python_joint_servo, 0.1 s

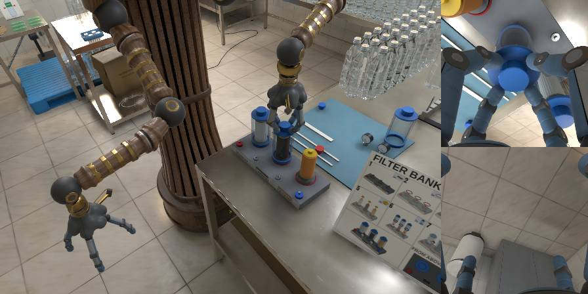R joints -16 58 89 88 -57 -90 -62, 625 -554 -7, 0 0 -100, 98 -17 0, 195, tips 0 -110 179, 109 0 179, 0 109 179, -109 0 179. L joints 46 97 -100 111 92 -78 165, 644 192 220, 0 0 -100, 21 -98 0, 51, tips 0 35 179, 35 0 179, 0 -35 179, -35 0 178. Torso joints 445. Base. Camera 1322 -325 924, -68 26 -69, 43 90 -8
right.servo_j([-0.287, 1.006, 1.558, 1.538, -0.998, -1.562, -1.076])
right.gripper.move(0.195)
right.move_thumb(0.000, -0.110, 0.179)
right.move_index(0.109, 0.000, 0.179)
right.move_middle(0.000, 0.109, 0.179)
right.move_ring(-0.109, 0.000, 0.179)
left.servo_j([0.807, 1.693, -1.750, 1.929, 1.614, -1.359, 2.886])
left.gripper.move(0.051)
left.move_thumb(0.000, 0.035, 0.179)
left.move_index(0.035, 0.000, 0.179)
left.move_middle(0.000, -0.035, 0.179)
left.move_ring(-0.035, 0.000, 0.178)
torso.move(0.445)
base.move(0.000, 0.000, 0.000)

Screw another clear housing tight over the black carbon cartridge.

left.servo_j([0.807, 1.692, -1.749, 1.927, 1.615, -1.360, 2.884])
left.move_index(0.035, -0.001, 0.179)
left.move_middle(0.000, -0.036, 0.179)
